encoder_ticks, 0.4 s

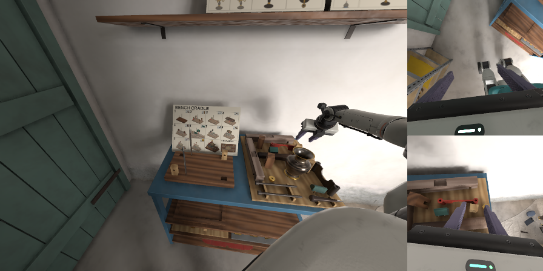R joints 94 92 -112 54 -90 45 18, 352 -861 143, 32 -42 -85, -79 -61 0, 53. L joints 121 60 -86 129 -59 103 -107, 300 230 348, 0 0 -100, 0 -100 0, 128. Torso joints 355. Base. Head -33 35. Camera 144 -48 601, 68 -45 -58, -54 -84 0
3122,3099,778,2663,1029,2562,2250,53,3420,2735,1067,3511,1381,3224,827,128,355,0,0,2048,1672,2449

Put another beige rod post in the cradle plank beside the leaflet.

3089,3075,748,2633,1090,2519,2233,53,3419,2733,1066,3511,1381,3224,827,128,355,0,0,2048,1673,2449
